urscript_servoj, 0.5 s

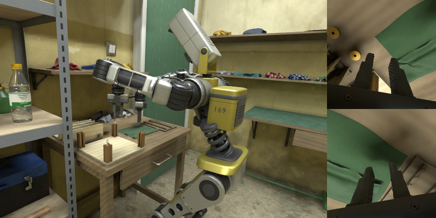R joints 100 15 -110 82 -77 75 24, 482 -43 852, 0 0 -100, 63 -78 0, 26. L joints 105 25 -108 82 -74 81 4, 502 112 904, -1 0 -100, -76 -65 0, 26. Torso joints 333. Base. Camera -298 791 1182, 57 -79 -22, -80 -59 6
servoj([1.7530, 0.2655, -1.9200, 1.4300, -1.3501, 1.3070, 0.4233]) # right
rq_move(195) # right
servoj([1.8398, 0.4327, -1.8913, 1.4340, -1.2936, 1.4131, 0.0727]) # left
rq_move(195) # left
set_torso([0.333])
set_base([0.000, 0.000, 0.0000])

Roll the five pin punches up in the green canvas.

servoj([1.7184, 0.3072, -1.9273, 1.4211, -1.3800, 1.2909, 0.2192]) # right
servoj([1.7391, 0.3859, -1.9328, 1.4086, -1.3584, 1.3118, 0.0992]) # left
set_base([0.000, 0.000, -0.0002])
